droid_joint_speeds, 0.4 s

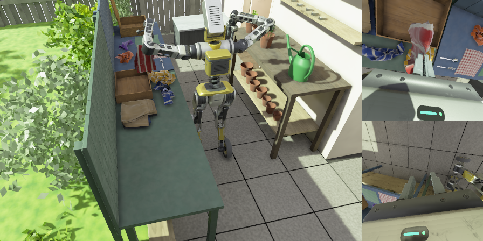R joints 135 63 -111 123 -76 88 -53, 385 -251 1135, 26 -1 -97, -91 -34 -24, 40. L joints 40 114 -20 112 100 -100 102, 289 503 1164, 10 24 -96, 99 2 11, 4. Torso joints 440. Base. Camera -1726 569 2112, 74 -12 -66, -19 -98 -3

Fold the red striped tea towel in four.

[0.00, 0.00, 0.00, 0.00, 0.00, 0.00, 0.00, 0.63, 0.00, 0.00, 0.00, 0.00, 0.00, 0.00, 0.00, 0.94, 0.000, -0.127, 0.000, -0.005]
